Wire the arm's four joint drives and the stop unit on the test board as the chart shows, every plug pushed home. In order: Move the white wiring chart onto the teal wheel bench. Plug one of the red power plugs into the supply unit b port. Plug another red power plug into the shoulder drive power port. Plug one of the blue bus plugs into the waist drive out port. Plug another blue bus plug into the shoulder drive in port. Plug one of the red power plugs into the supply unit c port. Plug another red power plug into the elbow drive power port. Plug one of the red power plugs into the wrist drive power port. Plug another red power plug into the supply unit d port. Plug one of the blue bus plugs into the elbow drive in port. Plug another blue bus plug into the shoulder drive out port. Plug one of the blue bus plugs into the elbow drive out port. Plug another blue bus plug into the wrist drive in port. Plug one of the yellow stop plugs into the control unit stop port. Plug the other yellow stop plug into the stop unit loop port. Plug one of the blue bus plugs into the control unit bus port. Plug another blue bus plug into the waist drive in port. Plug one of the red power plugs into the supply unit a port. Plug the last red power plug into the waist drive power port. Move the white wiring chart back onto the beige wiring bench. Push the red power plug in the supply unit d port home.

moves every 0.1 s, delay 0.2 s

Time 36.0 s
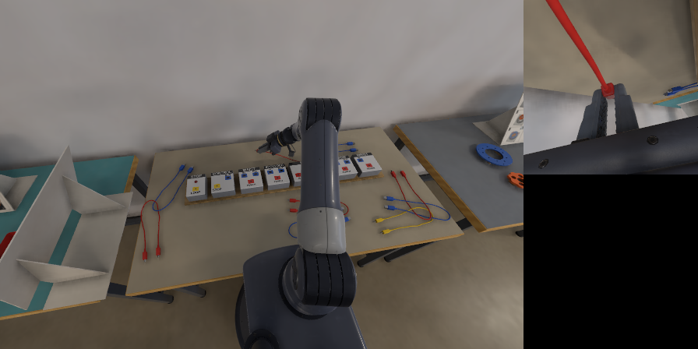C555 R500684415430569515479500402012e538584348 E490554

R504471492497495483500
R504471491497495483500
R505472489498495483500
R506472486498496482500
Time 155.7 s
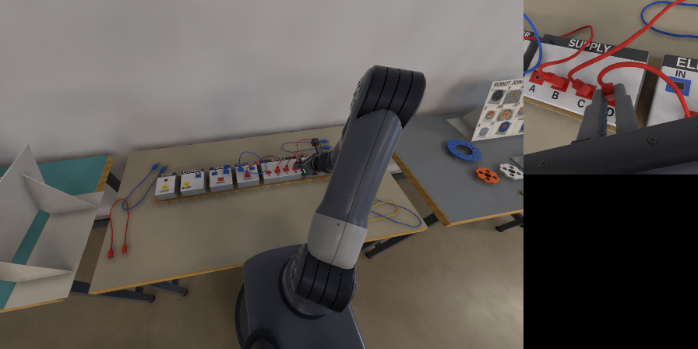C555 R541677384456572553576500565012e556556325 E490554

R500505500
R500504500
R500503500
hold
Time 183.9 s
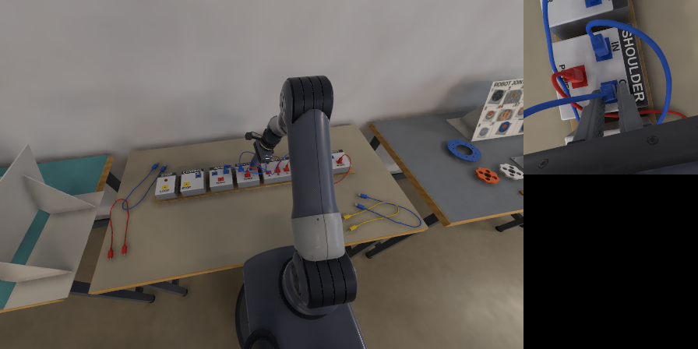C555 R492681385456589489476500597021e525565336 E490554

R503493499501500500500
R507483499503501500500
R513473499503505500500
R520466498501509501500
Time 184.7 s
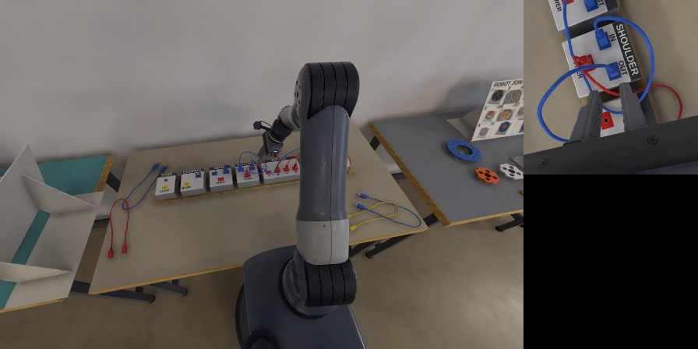C555 R501665384454589497491499600023e530554327 E490554

R523485491491517502500
R524487491491517502500
R523490490491516501500
R523491490491517501500
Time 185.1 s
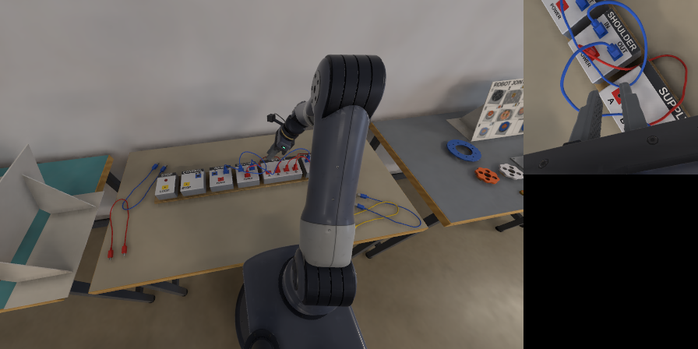C555 R511658381451587498516511598023e536549321 E490554

R523492489490517502500
R524493489490516502500
R524494490491516502500
R523495490491516502500
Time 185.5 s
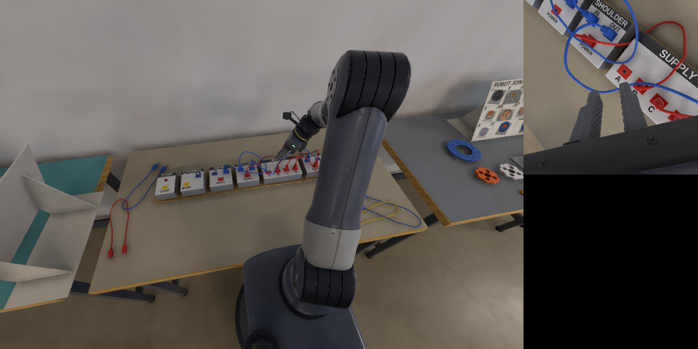C555 R521654377448585499540526588023e541546317 E490554

R522495490491516502500
R522496490490516502500
R523496490490516502500
R523497490491516503500
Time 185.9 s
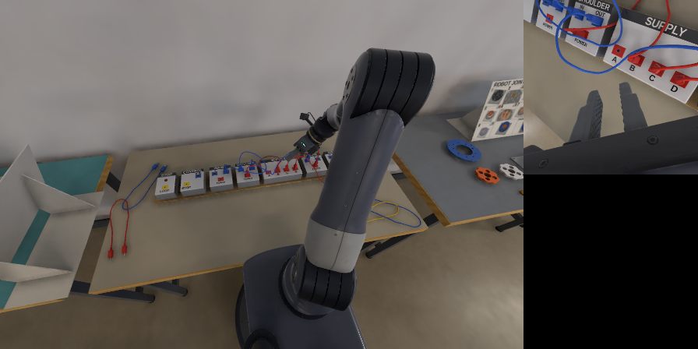C555 R531652373445584500559538571023e546545314 E490554

R523497490491516503500
R522498490490516503500
R522498490490516503500
R522498490491516503500
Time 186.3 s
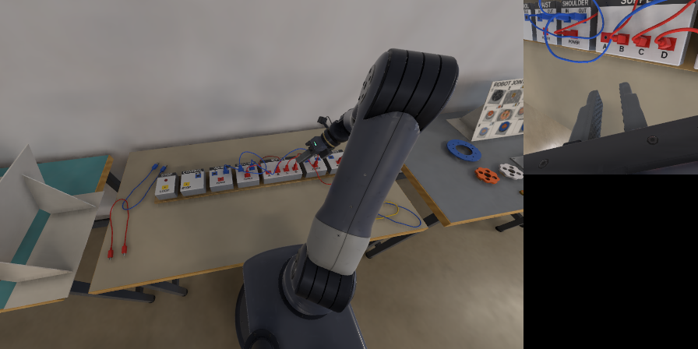C555 R541651368442581502572550548023e552544311 E490554

R523498490491516503500
R522499490491516503500
R523500490490516504500
R522500491490515504500
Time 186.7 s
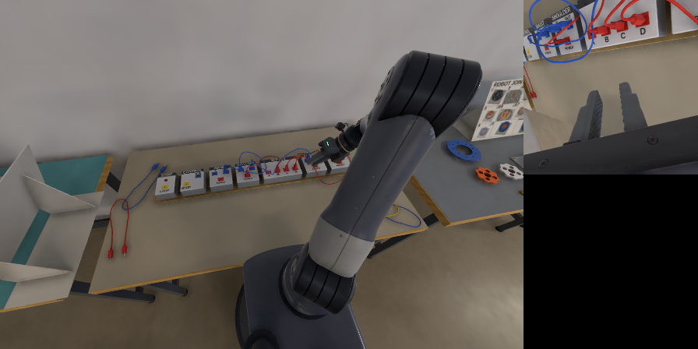C555 R551650364439579506578559522023e557544309 E490554

R523500491490516504500
R522500490490516504500
R522500490491516504500
R523501490491515505500
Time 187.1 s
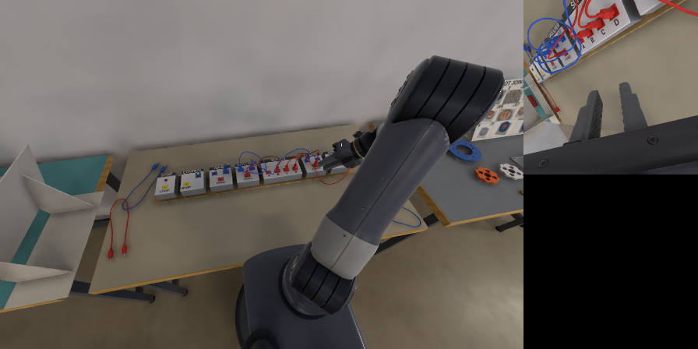C555 R560650360436576510576565493023e563545307 E490554

R522501490491515505500
R523502491490516505500
R522502490490515505500
R523502490491515506500
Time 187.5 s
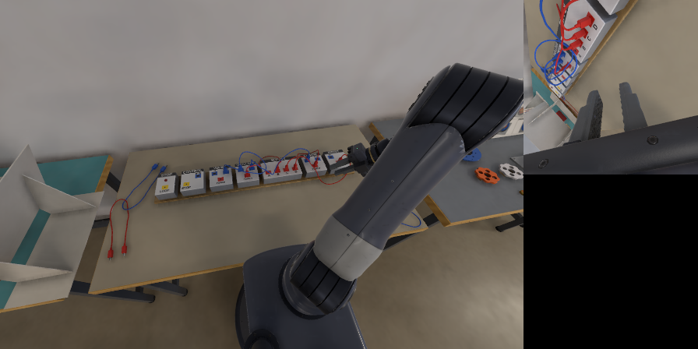C555 R570651356433573515566568467023e569547305 E490554

R523503490491515506500
R523504490490515506500
R523504490490515506500
R523504490491515506500
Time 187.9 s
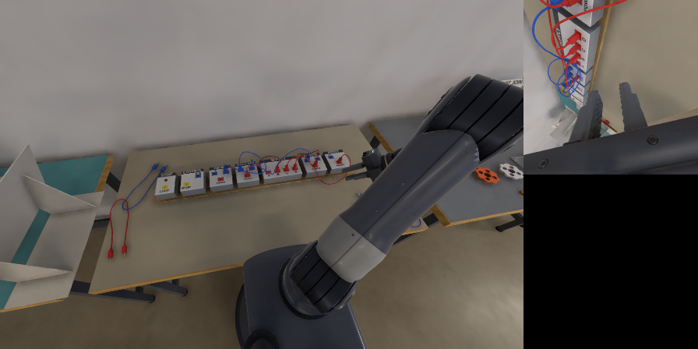C554 R581652352430569521549566444023e577549303 E490554

R525505489491515507500
R524507489490514507500
R524508490490514507500
R524508490490514508500
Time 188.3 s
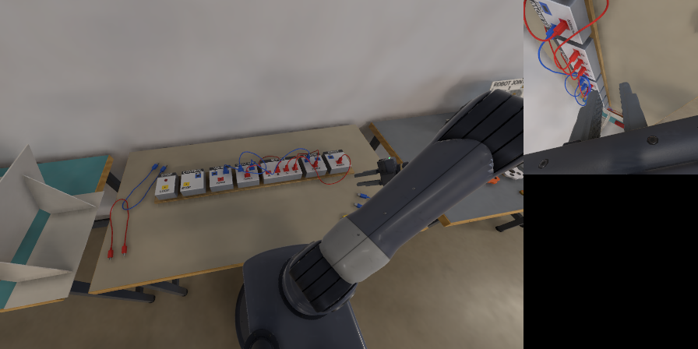C554 R591654347429565527527561426023e584553300 E490554

R524509490490514508500
R524511490490514508500
R524512490490514508500
R523514490490513509500
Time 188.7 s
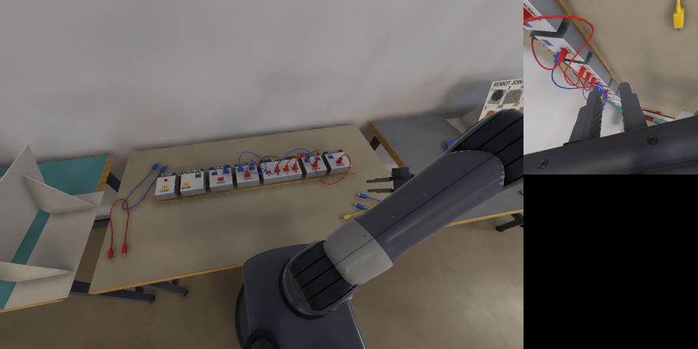C554 R602658343428561533503550414023e593559298 E490554

R522516490490513509500
R523518490490513509500
R522519491490512510500
R521523491489511510500
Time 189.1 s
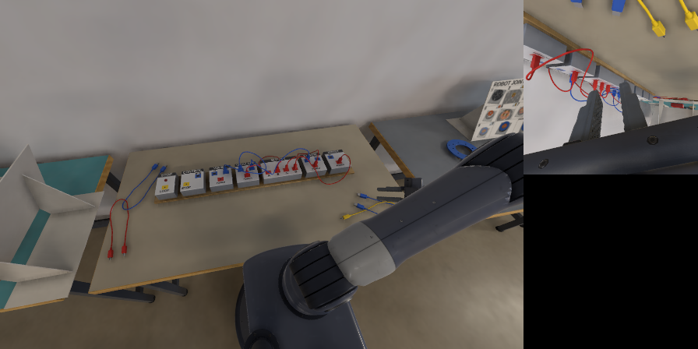C554 R613665338427556539479535409023e602568295 E490554

R518525492489511510500
R515528494489510511500
R510528496490508511500
R504526499492505508500
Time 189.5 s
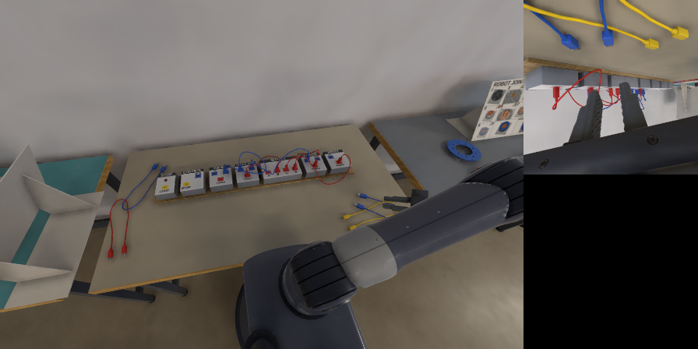C554 R622675335425551543459515410023e611581292 E490554

R498520501495502505500
R493514503498500503500
R493508503
hold
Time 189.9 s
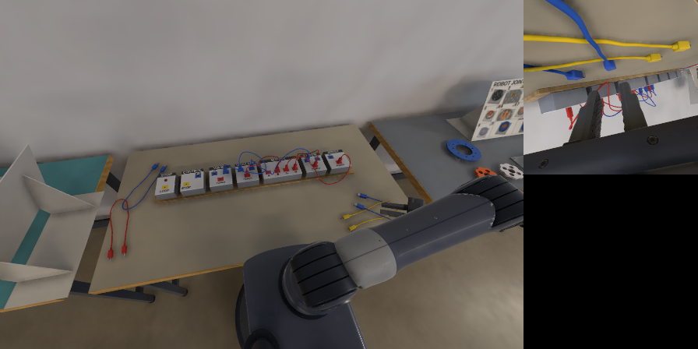C554 R623686334422546542453500412023e616594293 E490554

R499500500500500500500
hold
hold
R499499500
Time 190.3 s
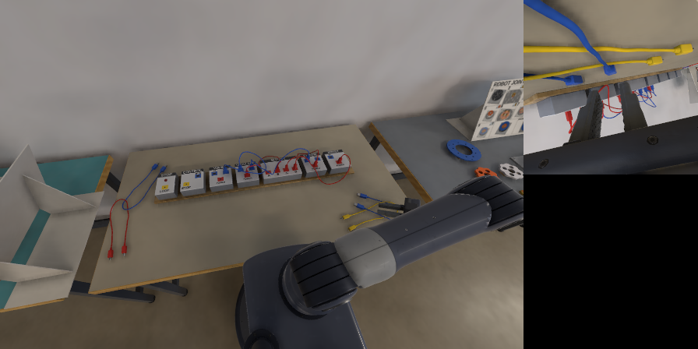C554 R622687335421545542453500412023e617596294 E490554

hold
R498499501
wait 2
R499500500
hold
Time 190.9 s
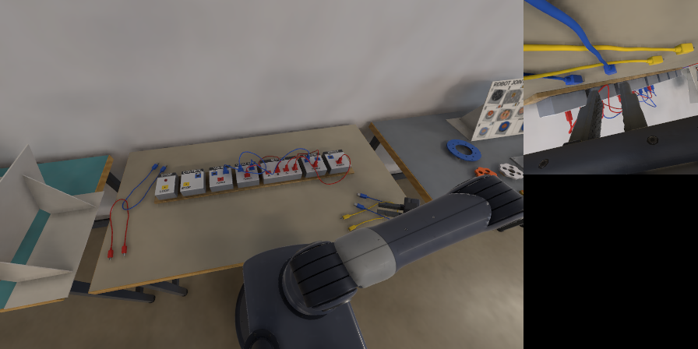C554 R622687335421545542453500412023e616595294 E490554

R497500501500500500508
R486503506
R475506512
R472509513
R476511511
R484511507
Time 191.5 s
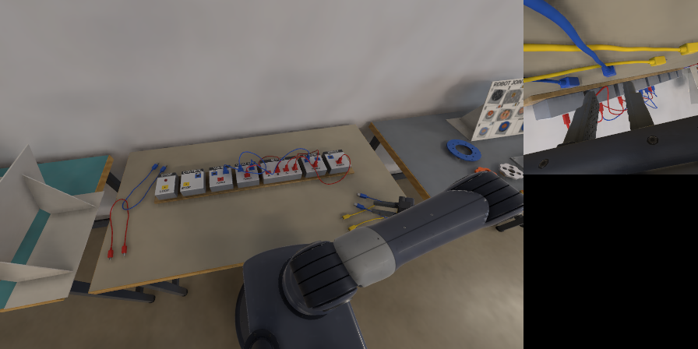C554 R616689338421545542453500412031e615594296 E490554

R489510504
R494507502
R497504501
R499502500
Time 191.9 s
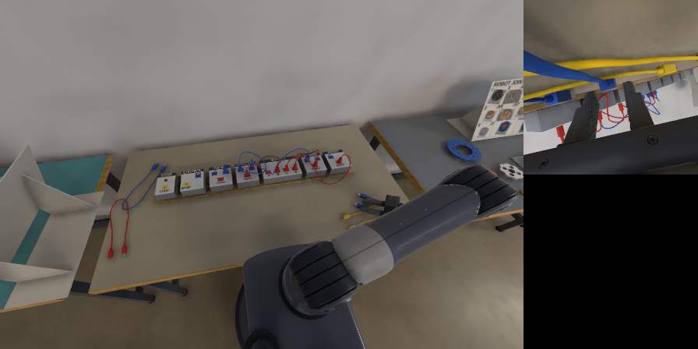C554 R609694342421545542453500412031e614595300 E490554

hold
hold
hold
R499499500500500500469
hold
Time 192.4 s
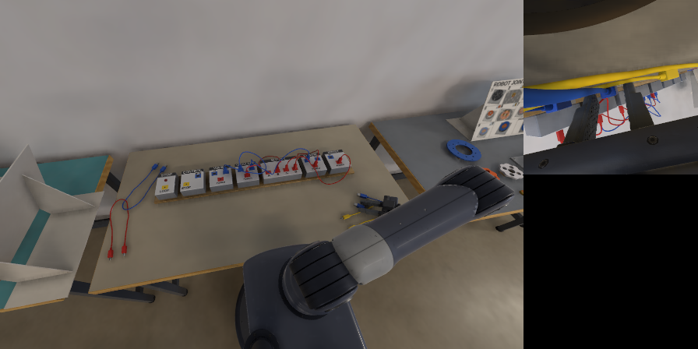C554 R608695342421545542453500412031e614596300 E490554

hold
hold
hold
hold
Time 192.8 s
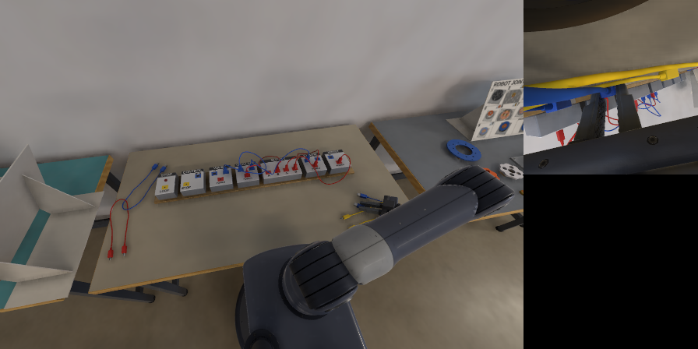C554 R608695342421545542453500412015e614596300 E490554

R499493500
R499483501
R497474503498503496500
R496468505494506491500
R495465507492508488500
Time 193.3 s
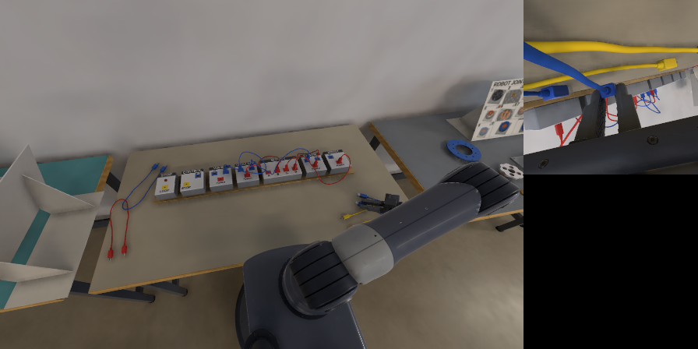C554 R608690342422546542452500412015e613593300 E490554

R494467508492509487500
R493468510491509486500
R492469512490509487500
R491469514490509487500
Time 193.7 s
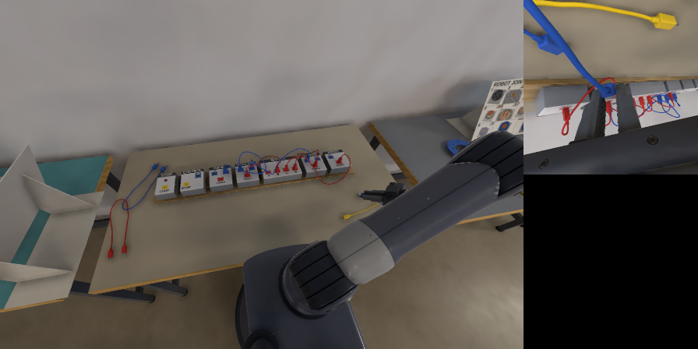C554 R606676346438564545441500419015e602571299 E490554

R489471515489509488500
R487473517489509488500
R486476520489509488500
R485479522488509489500
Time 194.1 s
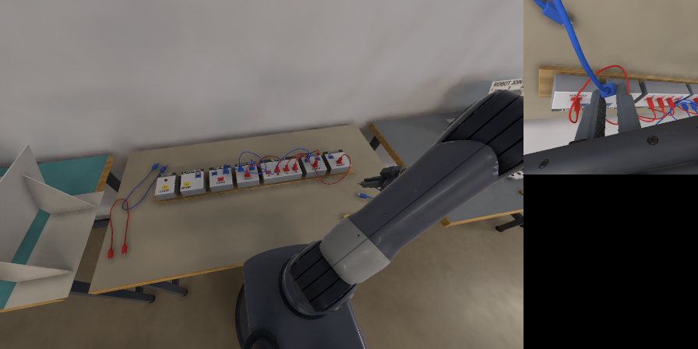C554 R602663352457581540431499428015e584552298 E490554

R484482524487509489500
R483486524488509490500
R482488526488509490500
R482491526487509491500
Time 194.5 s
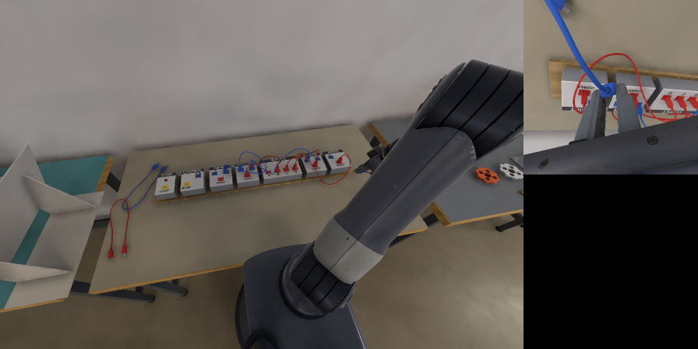C554 R596654362477593529422500438015e568543300 E490554

R482493527487509491500
R481496527486510492500
R480497527486510492500
R481499527486509493500
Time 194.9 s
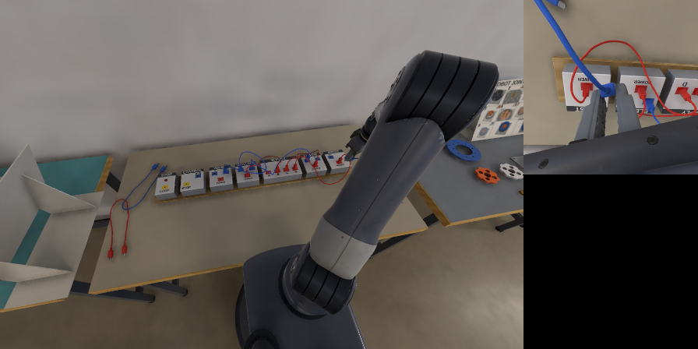C554 R588651374493599512414500449015e559543306 E490554

R481500528486509493500
R481501528485510493500
R481502527485510494500
R482507525485509495500
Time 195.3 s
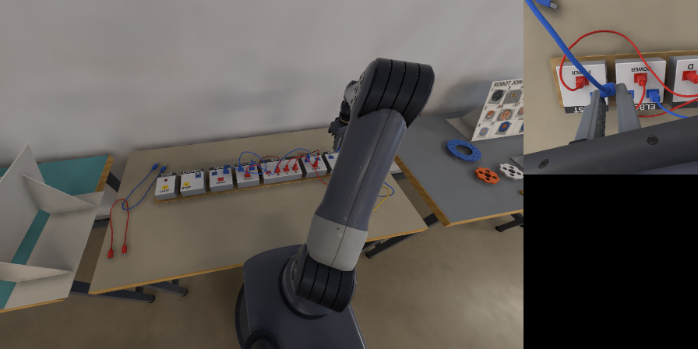C555 R579651386504599490408500462015e553551320 E490554

R483513523485509495500
R486522518485508496500
R490531512486508497500
R495535506490506498500
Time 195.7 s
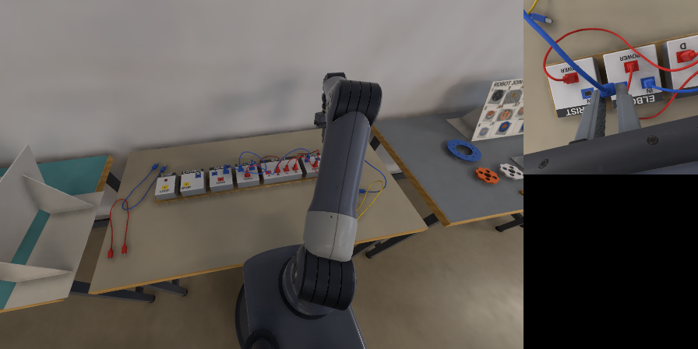C555 R572655397509594467403500476015e550568337 E490554

R498534502
R499527500
R499519500
R500511500
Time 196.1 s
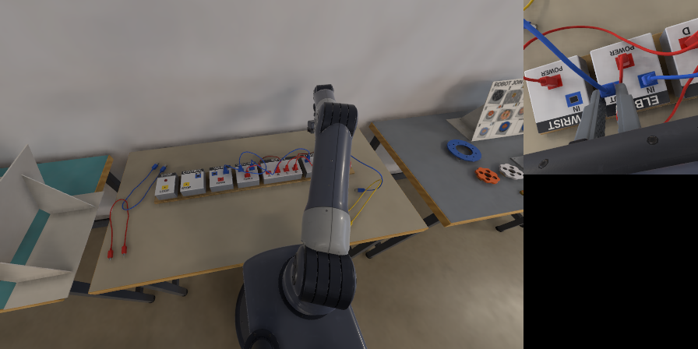C555 R569670400508589455402500482015e549588348 E490554

R500505499
hold
hold
hold
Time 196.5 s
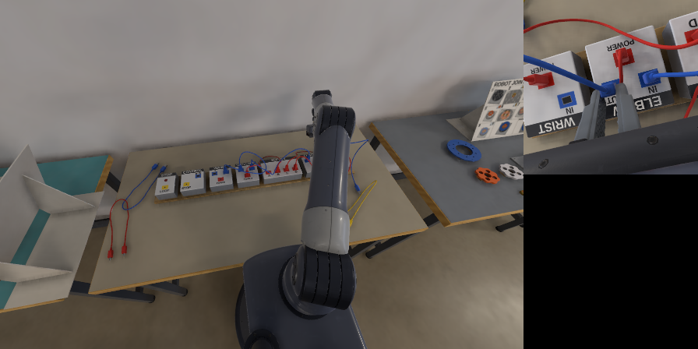C555 R569674400508589455402500482015e549591349 E490554

hold
hold
R501499498
hold
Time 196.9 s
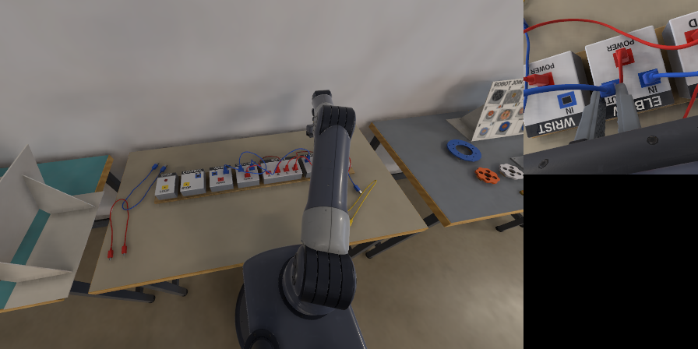C555 R569674400508589455402500482015e549591349 E490554

hold
hold
hold
hold
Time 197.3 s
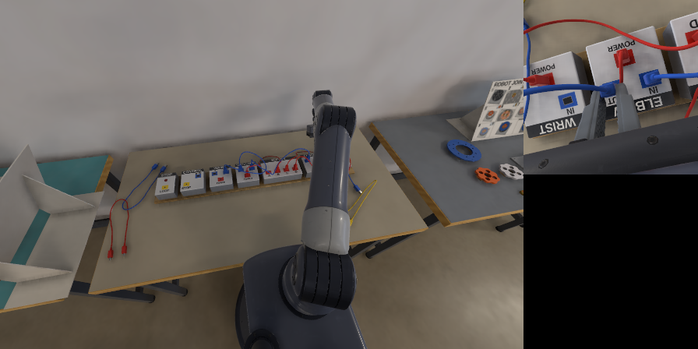C555 R570674400508589455402500482015e550591349 E490554

hold
hold
hold
R500505498500497500500
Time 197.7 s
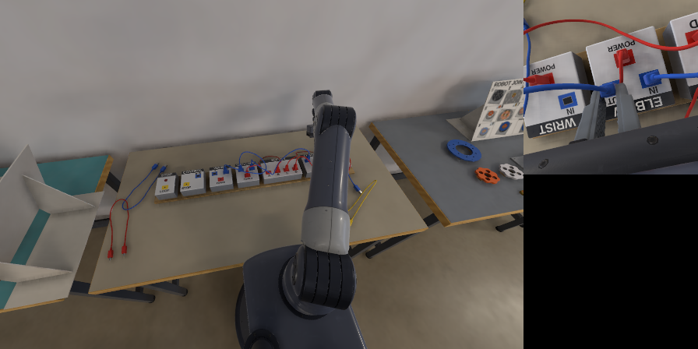C555 R570674400508589455402500482015e550591349 E490554

R501510496500494499500
R501509497
R500505499
R500504499
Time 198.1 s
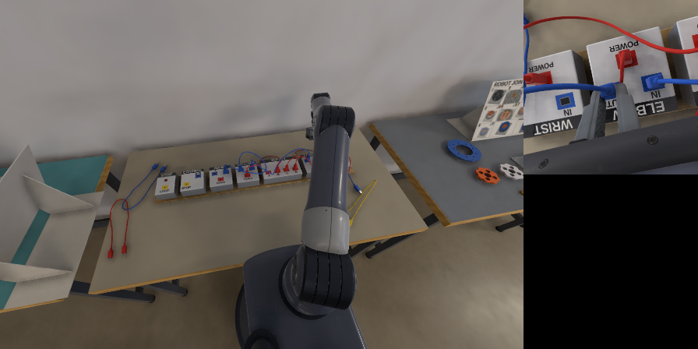C555 R570677399511589456403501477015e549591349 E490554

R500504499
R500505499
R500506498
R500505498
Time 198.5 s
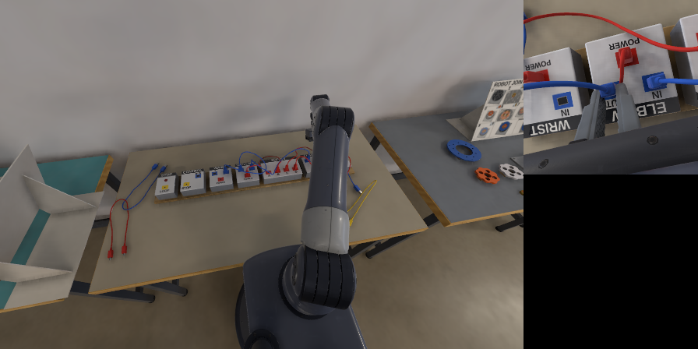C555 R570678399511589456403501477015e549591349 E490554

hold
hold
hold
hold
R500505498
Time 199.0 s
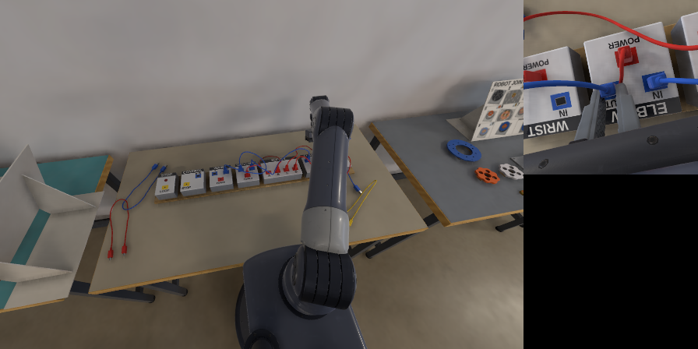C555 R570679399511589456403501477015e549592350 E490554

R500507498
R500509498
R500511498
R500510498
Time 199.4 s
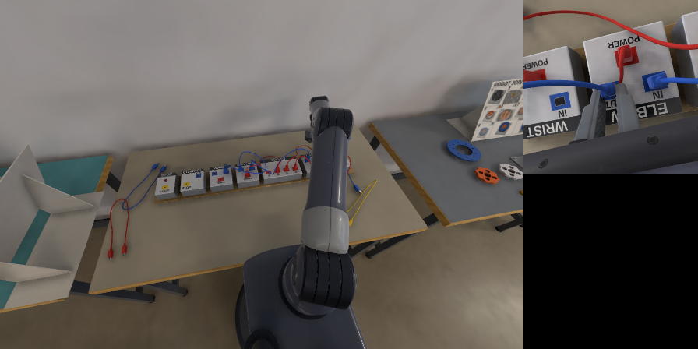C555 R570680400511589456403501477015e549593350 E490554

R500511498
R500512498
R500511498
R501508498
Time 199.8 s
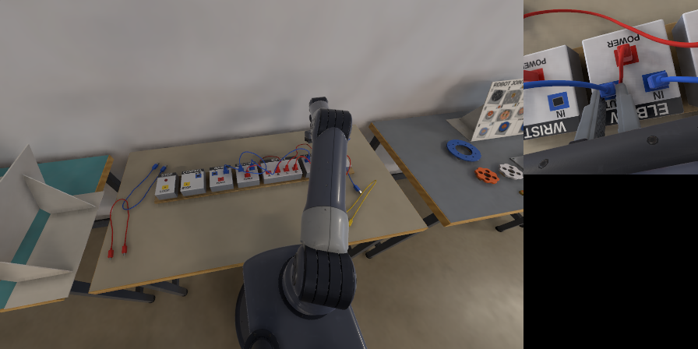C554 R570681400512589455403501477015e549594351 E490554

R501505498
R500502498
R500500498
hold
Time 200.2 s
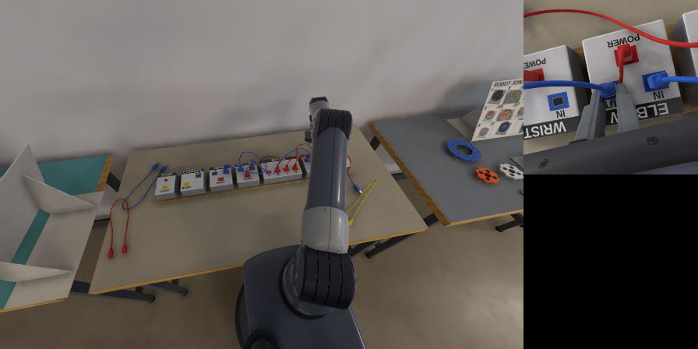C555 R570681400511589455403501477015e549594350 E490554

hold
R500502498
R500504498
R500507498
R500509498
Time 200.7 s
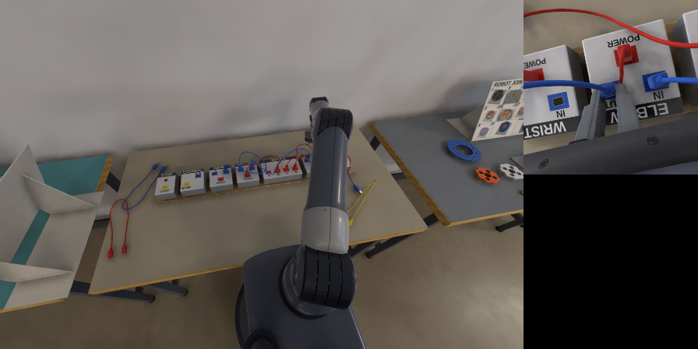C555 R570681399511589456403501477015e549593350 E490554

R500511498
R501513498
R501514498
R501513498
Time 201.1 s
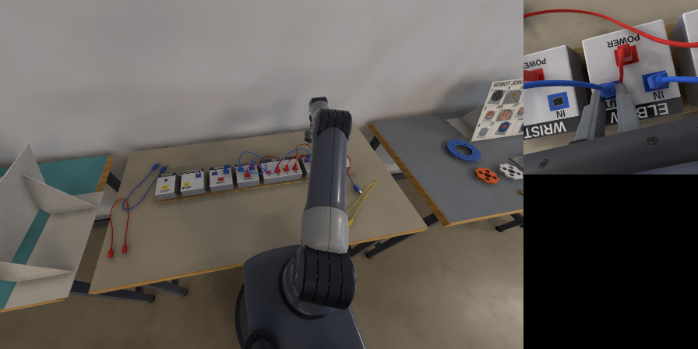C554 R570681400512589455403501477015e549594351 E490554

R500509498
R500505498
R500503498
R500501498
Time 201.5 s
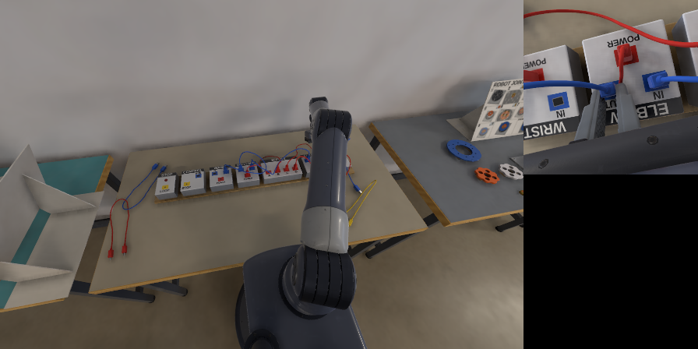C554 R570681400512589455403501477015e549595351 E490554

hold
hold
R500501498500500501515
R500501498500500501511
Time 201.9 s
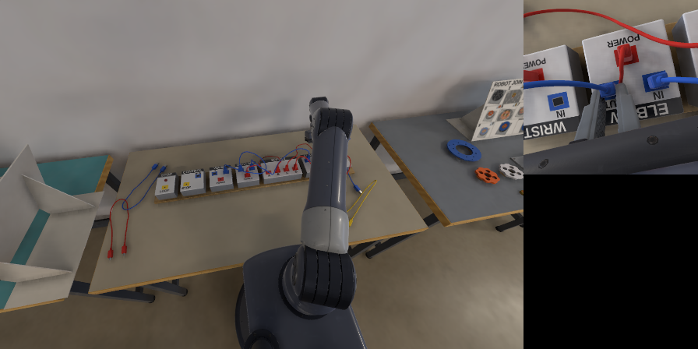C555 R570681399511589456403501477015e549593350 E490554

R501500499501500500500
hold
R499494501
R499483505
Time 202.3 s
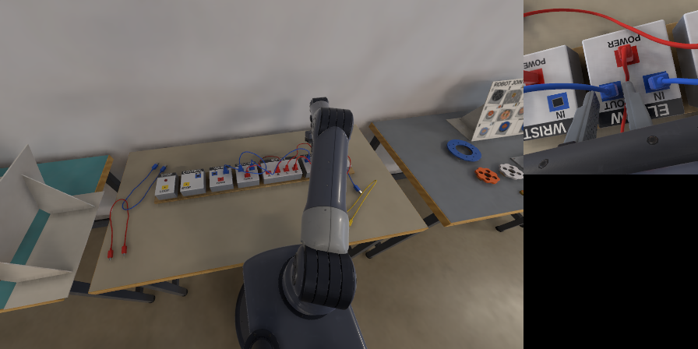C555 R570681399511589456403500477030e549593350 E490554

R500473507501498500500
R501468507502494501500
R503472504503489501500
R505482500504485501500
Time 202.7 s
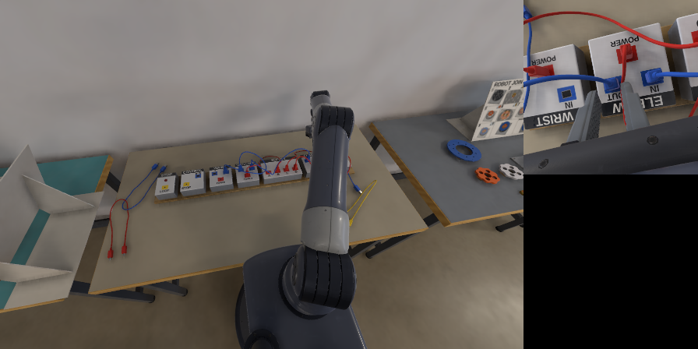C555 R570673402512590457403500474026e549591349 E490554

R506490497505483502500
R506493495505481503500
R507495494505481503500
R508496494505482503500
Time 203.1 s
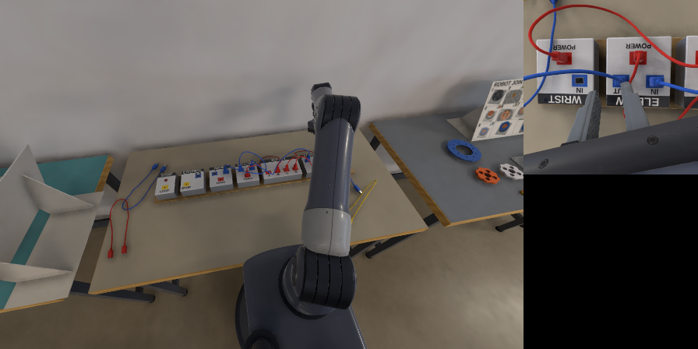C555 R572666402518592466412500453026e547581345 E490554

R508497494504482504500
R507498493504482504500
R507499493504482504500
R508498493504482505500
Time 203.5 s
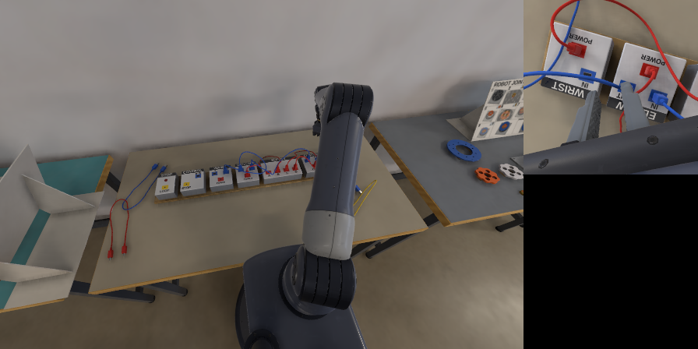C555 R575665400521595478429500430026e548571339 E490554

R508498493503482505500
R508499493503481505500
R507499493503481506500
R507499493503482506500
